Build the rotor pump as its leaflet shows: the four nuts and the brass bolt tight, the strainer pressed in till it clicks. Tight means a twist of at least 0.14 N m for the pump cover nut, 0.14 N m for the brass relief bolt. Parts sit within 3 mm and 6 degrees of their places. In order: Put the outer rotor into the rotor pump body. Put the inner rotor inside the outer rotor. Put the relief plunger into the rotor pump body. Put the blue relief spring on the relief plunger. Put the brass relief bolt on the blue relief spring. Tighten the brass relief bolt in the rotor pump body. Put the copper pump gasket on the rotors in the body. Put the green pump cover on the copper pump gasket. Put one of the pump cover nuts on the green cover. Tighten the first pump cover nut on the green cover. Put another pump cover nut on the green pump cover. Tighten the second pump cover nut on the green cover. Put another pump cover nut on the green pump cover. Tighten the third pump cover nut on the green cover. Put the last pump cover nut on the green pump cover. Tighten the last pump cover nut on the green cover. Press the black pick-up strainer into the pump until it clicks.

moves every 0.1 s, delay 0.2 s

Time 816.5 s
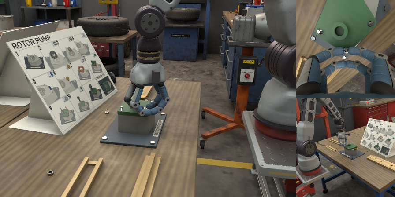C521 R500586444500600500590500544009t518489630i518514630m482507629r482493630e560450447

R504500503500463500500t500499500i500502500m500501500r500499500
R506500506501447500500t500497500i500504500m500503500r500497500
R506500508501439500500t500497500
R504500508501441500500t500502501i500499501m500501501r500498501
R502501506500461500500t500504501i500496501
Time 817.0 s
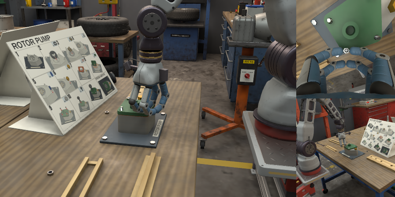C521 R502586446500600500532500595016t518486630i518518630m482510629r482490630e561449448

R500501502500485500500m500500501
R500501499500506500500t500501500i500495500
R499500497500519500500t500501499i500498499m500498499r500502499
R498500495499537500500t500505497i500492496m500492496r500507496
R496500493499553500500t500508495i500488493m500488493r500512493
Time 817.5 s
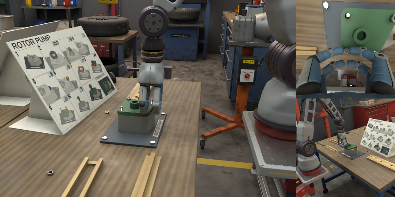C521 R502587447500600500526500597010t518489631i518515631m482509630r482491630e561449448

R494500492499562500500t500508495i500488493
R493500493500559500500t500505497i500492496m500495497r500506497
R496500496500539500500t500502499i500497499m500498499r500502499
R499500499500514500500t500499500i500501500m500501500r500499500
R501500501500494500500t500499500
